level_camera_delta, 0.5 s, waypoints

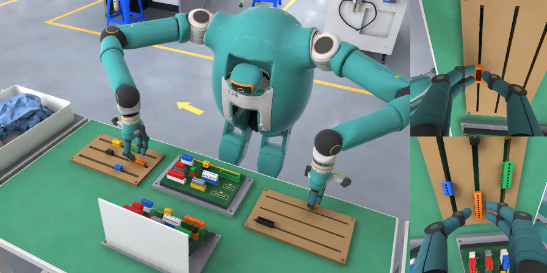R -223 825 1035, 2 100 4, 45 -5 89, 26, tips 0 -22 145, 12 21 146, -12 21 147. L 338 831 818, 2 100 4, -46 4 -89, 10, tips 0 14 145, 12 -13 146, -12 -13 146. Base. Camera 880, 1 58 81, 100 -2 0

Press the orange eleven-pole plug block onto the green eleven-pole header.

R500503500t500500500i500500500m500500500 L431450523501500500490t500484493i500512495m500512495
